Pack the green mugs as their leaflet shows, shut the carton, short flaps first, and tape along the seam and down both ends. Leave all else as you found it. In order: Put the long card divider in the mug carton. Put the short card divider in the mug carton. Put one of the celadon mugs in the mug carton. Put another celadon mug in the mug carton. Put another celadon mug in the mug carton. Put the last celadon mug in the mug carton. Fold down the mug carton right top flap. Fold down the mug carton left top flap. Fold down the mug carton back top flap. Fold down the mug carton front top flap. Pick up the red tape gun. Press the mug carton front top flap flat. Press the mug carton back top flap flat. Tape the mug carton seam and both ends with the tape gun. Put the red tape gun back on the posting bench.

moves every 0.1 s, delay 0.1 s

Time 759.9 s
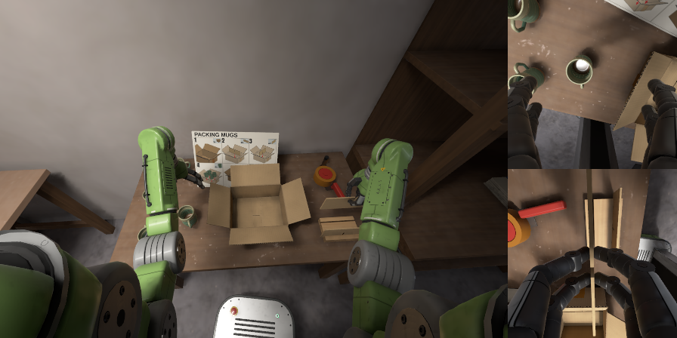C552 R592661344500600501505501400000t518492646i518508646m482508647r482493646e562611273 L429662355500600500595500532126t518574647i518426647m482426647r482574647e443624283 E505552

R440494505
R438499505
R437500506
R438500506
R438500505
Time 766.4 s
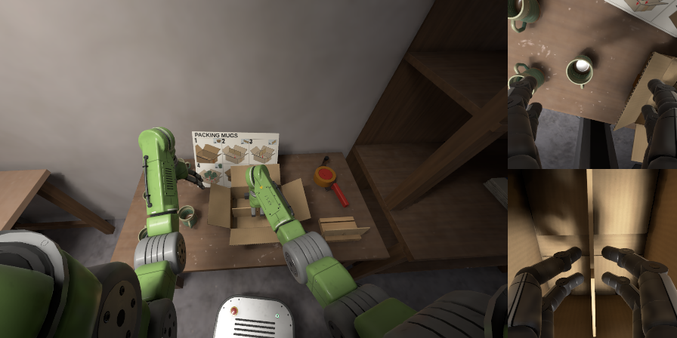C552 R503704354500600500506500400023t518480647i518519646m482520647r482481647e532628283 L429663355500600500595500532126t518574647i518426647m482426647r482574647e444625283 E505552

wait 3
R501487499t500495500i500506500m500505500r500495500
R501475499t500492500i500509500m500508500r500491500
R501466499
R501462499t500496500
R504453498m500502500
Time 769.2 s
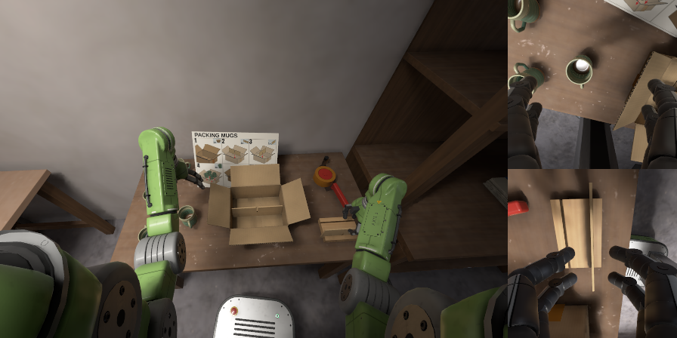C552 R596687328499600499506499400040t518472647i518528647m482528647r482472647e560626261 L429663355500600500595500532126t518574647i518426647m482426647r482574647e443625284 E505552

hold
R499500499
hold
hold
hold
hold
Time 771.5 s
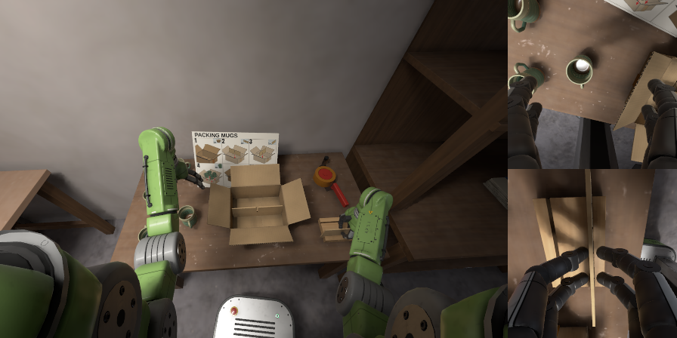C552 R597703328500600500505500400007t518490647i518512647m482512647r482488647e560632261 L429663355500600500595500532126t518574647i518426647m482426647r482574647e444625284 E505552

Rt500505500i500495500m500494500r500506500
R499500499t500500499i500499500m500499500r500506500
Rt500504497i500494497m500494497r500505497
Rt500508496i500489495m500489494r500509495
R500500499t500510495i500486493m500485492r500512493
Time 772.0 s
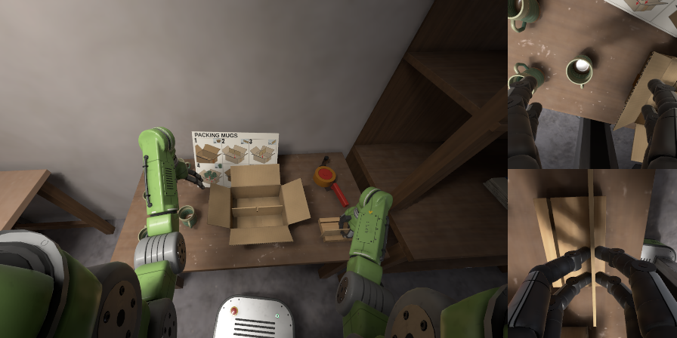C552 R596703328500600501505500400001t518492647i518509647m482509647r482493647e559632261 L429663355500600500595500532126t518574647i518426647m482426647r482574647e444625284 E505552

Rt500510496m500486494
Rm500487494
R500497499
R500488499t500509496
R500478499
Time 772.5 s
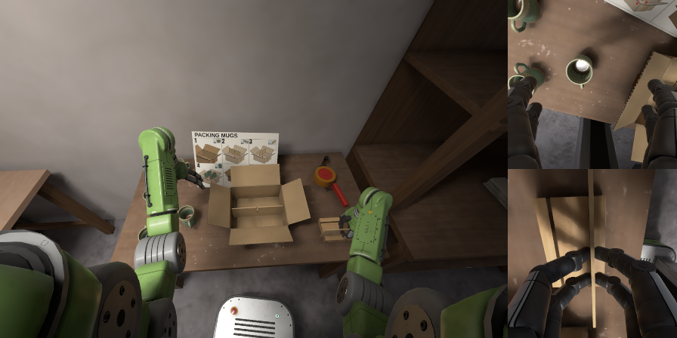C552 R596703328500600500505500400000t518493646i518508646m482508646r482493646e559632260 L429663355500600500595500532126t518574647i518426647m482426647r482574647e443625283 E505552

R500469499499500501500
R500464499
R500454500
R500446500
R501441501
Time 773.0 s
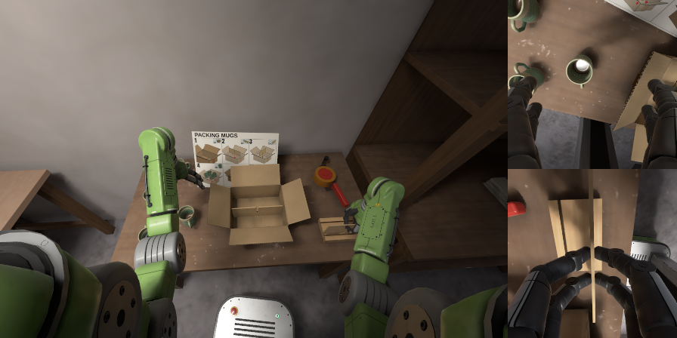C552 R596686328500600500505500400000t518493646i518508646m482508646r482493646e559627260 L429663355500600500595500532126t518574647i518426647m482426647r482574647e443625284 E505552

R499441503499501500500
R489450508499506500500
R475463512499513501500
R459480517500520501500e491489508 Le500501501
R447492519500525500500e487497507
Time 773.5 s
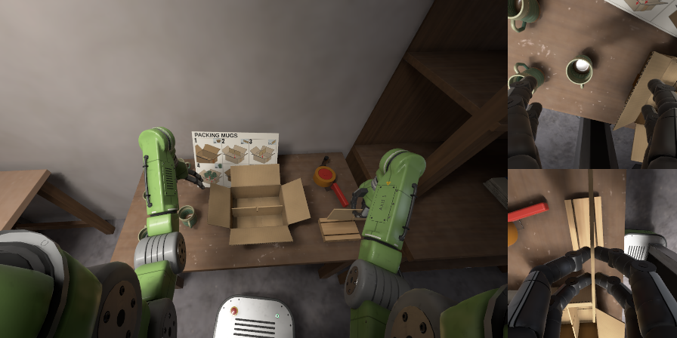C552 R592659332500600500496500400000t518493646i518508646m482508646r482493646e560616264 L429663355500600500595500532126t518574647i518426647m482426647r482574647e443625284 E505552

R440499517499527500500e485503507
R439499515500528501500
R439500511500528501500
R439499509501528501500e485502506
R440500508501529501500e484499507
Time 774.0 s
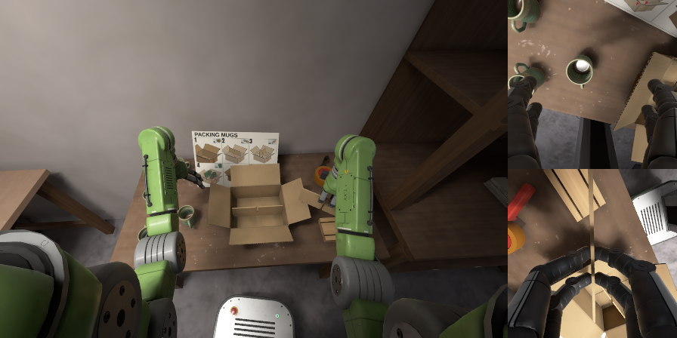C552 R562657341501600500450500414000t518493646i518508646m482508646r482493646e552617267 L429662355500600500595500532126t518574647i518426647m482426647r482574647e444625284 E505552

R441499509500529501500e484499512
R442500511500528501500e483500516
R441499513501528501500
R441499514501528501500e479499520
R443500514501528501500
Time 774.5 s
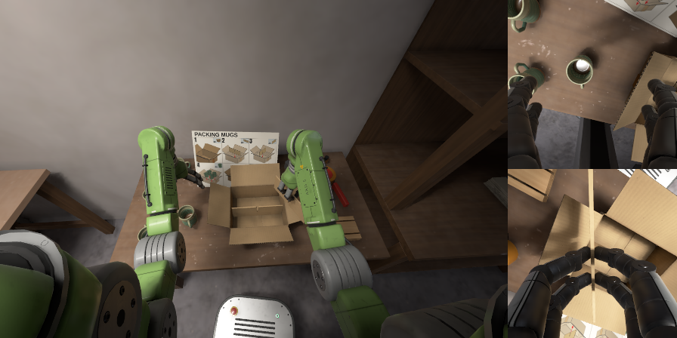C552 R530657347501600500413501450000t518493646i518508646m482508646r482493646e543616274 L429662355500600500595500532126t518574647i518426647m482426647r482574647e444625284 E505552

R447505513500528501500
R454512511501527501500
R468524508501517501500
R481534504
R493534501
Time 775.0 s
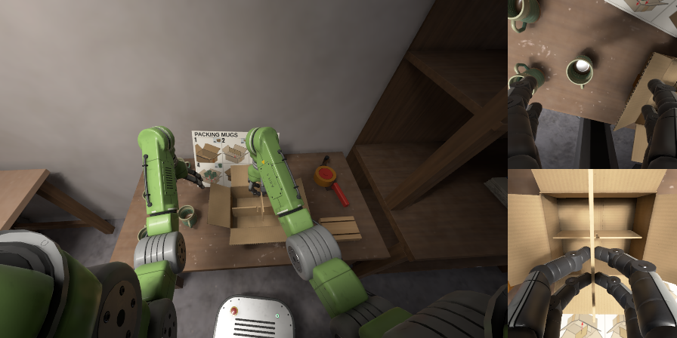C552 R505662353502600499400502494000t518493646i518508646m482508646r482493646e532618284 L430662355500600500595500532126t518574647i518426647m482426647r482574647e444625283 E505552

R500527500
R502515500
R502505499501500501500
hold
hold
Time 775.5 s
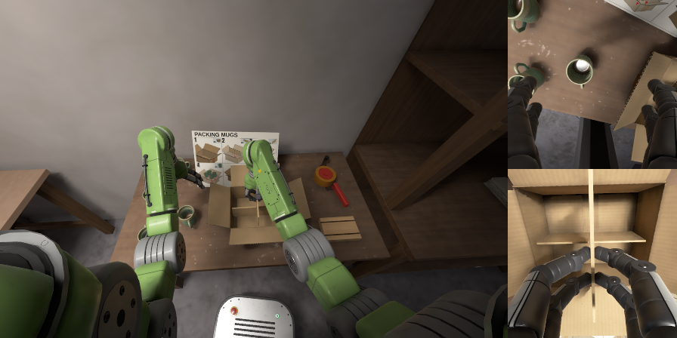C552 R502674354500600500400500494000t518493646i518508646m482508646r482493646e531624283 L429662355500600500595500532126t518574647i518426647m482426647r482574647e444625283 E505552

hold
hold
hold
R502499499
hold
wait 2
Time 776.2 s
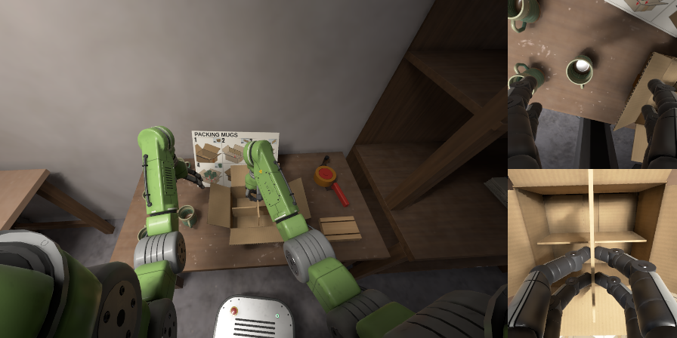C552 R503674354500600500400500494000t518493646i518508646m482508646r482493646e532624283 L429662355500600500595500532126t518574647i518426647m482426647r482574647e444625283 E505552

R502506499
R503513499500500501500
R502515499r500511495
R502512500
R501510499
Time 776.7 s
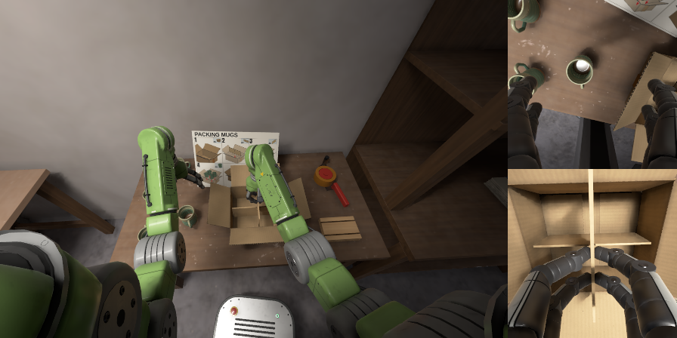C552 R503679354499600500400499494000t518493646i518508646m482508646r482493646e532626283 L429662355500600500595500532126t518574647i518426647m482426647r482574647e444625283 E505552

R501509498
R500511498
R501513499
R501516499
R501518499
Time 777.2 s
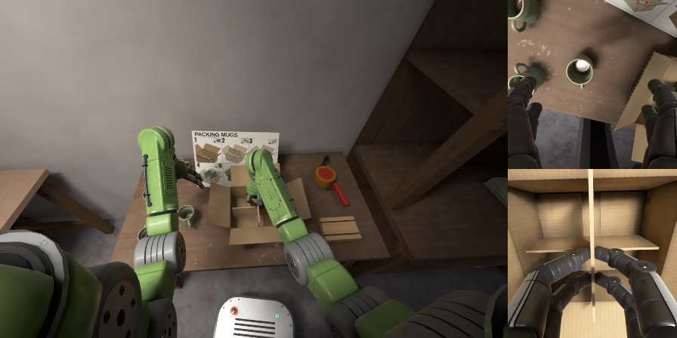C552 R503686354500600500400500494000t518493646i518508646m482508646r482493646e532628282 L429662355500600500595500532126t518574647i518426647m482426647r482574647e444625283 E505552

R501517499
R501514499
R501514499
R501516498
R501517498
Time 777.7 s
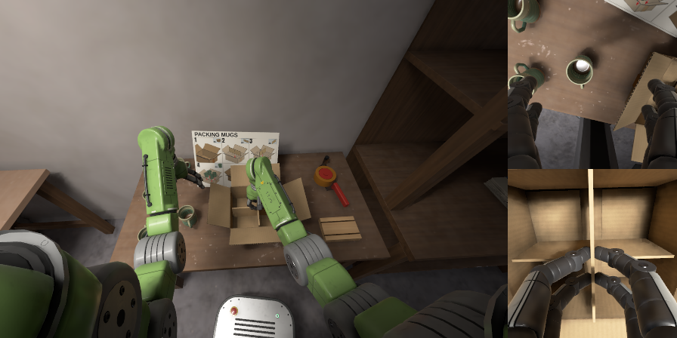C552 R503695354500600500400500494000t518493646i518508646m482508646r482493646e532630282 L429662355500600500595500532126t518574647i518426647m482426647r482574647e444625283 E505552

R501517499
R501516499
R501512499
hold
R501506497
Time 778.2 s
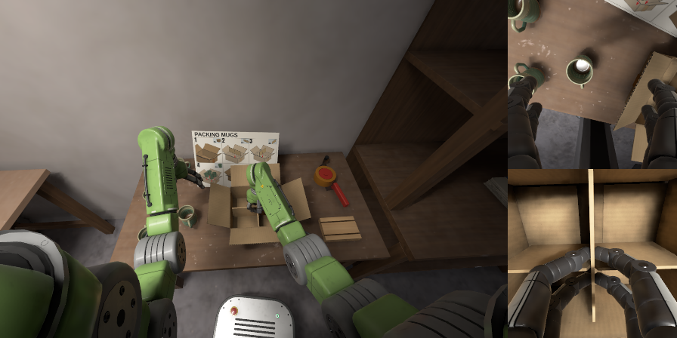C552 R503701355499600500400499494000t518493646i518508646m482508646r482493646e532631283 L429662355500600500595500532126t518574647i518426647m482426647r482574647e444625284 E505552

hold
hold
Rt500507497i500491496m500491496r500508497 L496507496500486500500t500497500i500503500m500503500r500497500e500501496
Rt500502499i500497499m500497499r500503499 L492515492500471500500t500492500i500509500m500509500r500491500e499504491
Rt500499500i500501500m500501500r500499500 L491520490500463500500t500488500i500512500m500512500r500488500e499508489
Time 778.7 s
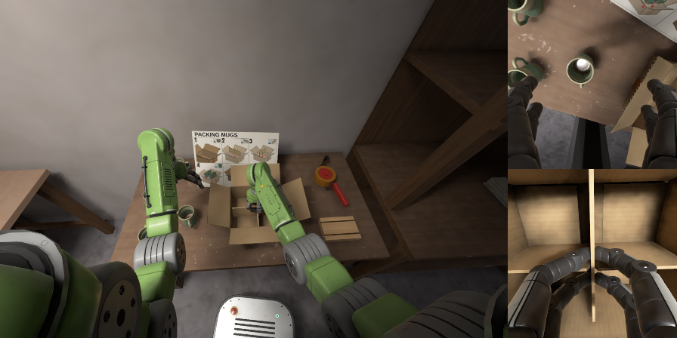C552 R503702355499600500400499494000t518493646i518508646m482508646r482493646e532631283 L428664354500600500589500545126t518572647i518428647m482428647r482572647e444625283 E505552

R501504496t500499500i500501500m500501500r500499500e500502499 L491520490500461500500t500490500i500511500m500511500r500489500e499514492
R501490498t500498500i500501500m500502500r500498500 L492521491500461501500t500492500i500511500m500511500r500489500
R501477499t500498500i500502500m500502500r500498500 L494521492500461501500t500494500i500511500m500511500r500489500
R501467499500500499500t500494500i500506500m500505500r500495500 L495522493500461500500t500495500i500504500m500504500r500496500
R502463498499500499500t500489500i500511500m500511500r500489500 L496522494500461500500t500494500i500504500m500504500r500496500
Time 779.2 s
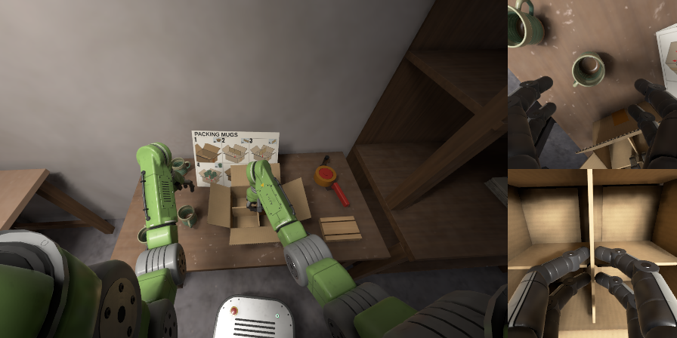C552 R503696354499600500400500494005t518490647i518511646m482511646r482490646e532630282 L424675350500600500539500592095t518557647i518446647m482446647r482554647e443632278 E505552

R503453499t500485500i500516500m500515500r500485500 L497523495500461500500t500501500i500506500m500506500r500494500
R506447498499499500500t500487500m500513500r500486500 L498524497500461501500t500490501i500524499m500524499r500476499
R515448498499495500500 L500523498500463501500t500499500i500501500m500501500r500499500
R527455496499489500500m500504500 L501519499501468500500t500498500i500494500m500494500r500506500
R540466494499479499500 L501511498501481500500t500502499
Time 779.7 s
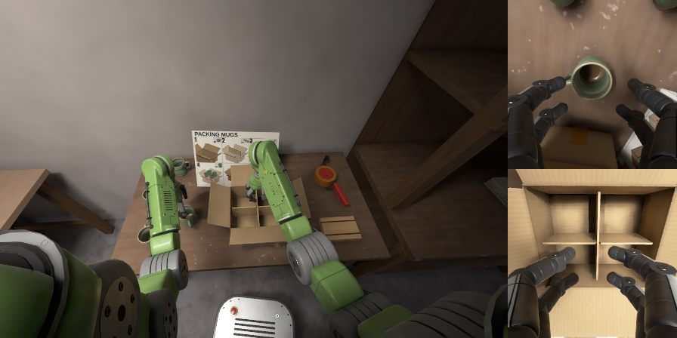C552 R508672353500600500401500489039t518473647i518527646m482527646r482473646e534625282 L423688349500600499471501596077t518550647i518457647m482457647r482543647e443638276 E505552

R550476492499470499500 L501503498
R556487491499467499500 L501499498500499500500
R559493491500468499500
R561495491499468499500
R561495492499468499500
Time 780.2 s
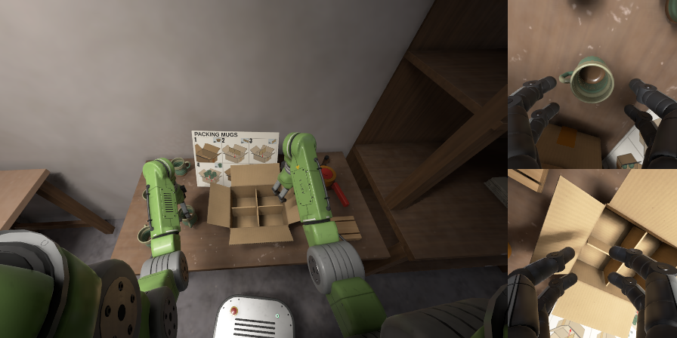C552 R534663350500600501420500441040t518472647i518528646m482528646r482472646e543620276 L422690349501600500460501592086t518551647i518449647m482449647r482551647e443639276 E505552

R560496492499468499500
R560496491500468499500
R561495490500468499500
R560495490500469499500
R557496491500470499500
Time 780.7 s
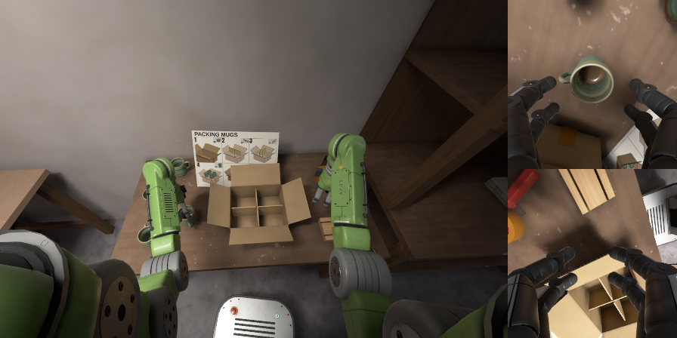C552 R566660345500600500466500406040t518472647i518528646m482528646r482472646e553615271 L422690349501600500460501592086t518551647i518449647m482449647r482551647e443639275 E505552

R552496492500473499500
R541496494500478499500
R529497496500484499500
R515498497500492499500e505494502
R505499498e501496501 L500500499
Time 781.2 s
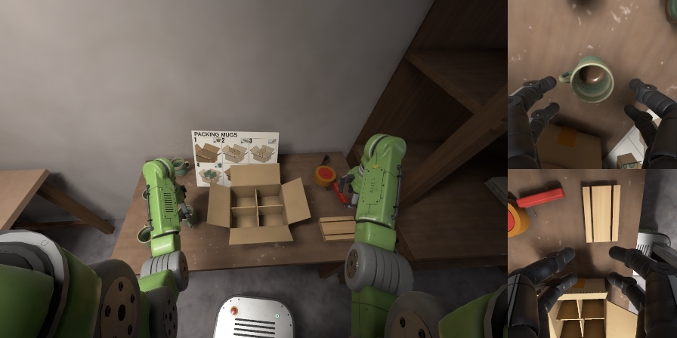C552 R587659343500600500505500400040t518472647i518528646m482528646r482472646e560610271 L422690349500600500460501592086t518551647i518449647m482449647r482551647e443639275 E505552

hold
hold
hold
hold
L500499499
R499499499 L500498498
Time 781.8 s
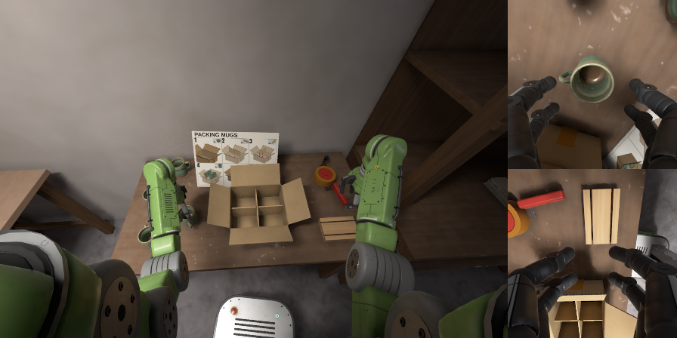C552 R588659343501600500505500400040t518472647i518528646m482528646r482472646e560610271 L422690349501600500460501592086t518551647i518449647m482449647r482551647e443640275 E505552

hold
hold
hold
L501509500t500492500i500504500m500504500r500496500
R500500499 L501518501500501501500
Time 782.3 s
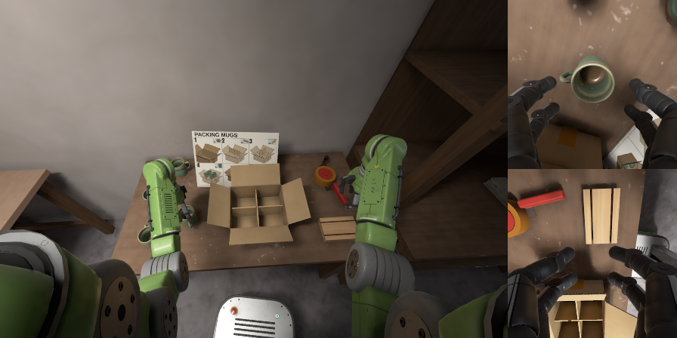C552 R587659343501600500505500400040t518472647i518528646m482528646r482472646e560610271 L422690348500600500460500592086t518551647i518449647m482449647r482551647e443640275 E505552

L501522500t500494500i500504500m500504500r500496500
L501520500t500499500i500504500m500504500r500496500
L500518499501500500500i500504500m500504500r500496500
L500515499i500504500m500504500r500496500
L500509499t500498500i500505500m500505500r500495500
